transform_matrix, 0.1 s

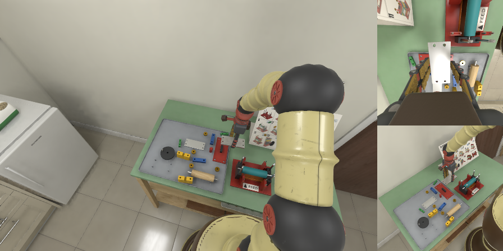R 561 -95 173, 0 0 -100, -96 27 0, 57. Base. Camera 54 185 974, 61 -4 -79, -6 -100 0
matrix: -0.273 -0.962 0.005 0.561 -0.962 0.273 0.003 -0.095 -0.004 -0.004 -1.000 0.173; gripper: 0.057
base: 0.000 0.000 0.000

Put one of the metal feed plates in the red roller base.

matrix: -0.289 -0.957 -0.005 0.524 -0.957 0.289 0.001 -0.141 0.001 0.005 -1.000 0.192; gripper: 0.048
